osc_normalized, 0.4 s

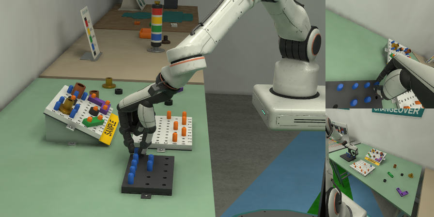R 603 452 45, -1 -1 -100, 80 -60 0, 1, tips 22 49 177, 23 81 179, 9 62 105, -14 57 94, -30 55 85. Camera 595 1799 591, -4 -95 -31, -100 3 3

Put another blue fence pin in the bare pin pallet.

[-0.001, -0.001, 0.089, 0.000, 0.000, 0.000, 1.00, 0.007, 0.038, -0.016, 0.007, -0.040, -0.016, 0.000, -0.004, -0.039, 0.000, 0.000, -0.032, 0.009, 0.000, -0.026]
